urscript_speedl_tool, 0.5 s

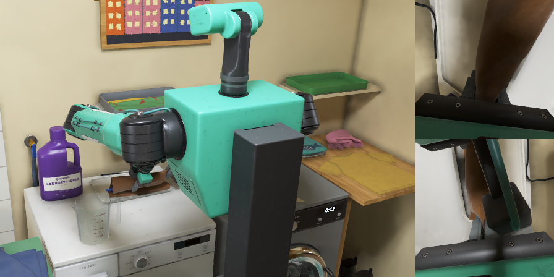R -125 918 1841, -46 83 31, -44 -52 73, 4. L -256 947 1795, -38 84 38, 43 52 -73, 26. Base. Camera 991, 2 38 93, 100 -5 0

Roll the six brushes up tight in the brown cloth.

speedl(in_tool([0.003, 0.015, 0.006, -0.13, -0.06, -0.04]), a=5) # right
rq_move(243) # right
speedl(in_tool([-0.001, -0.018, 0.011, 0.13, 0.06, -0.02]), a=5) # left
rq_move(199) # left
set_base([0.000, 0.000, 0.000])
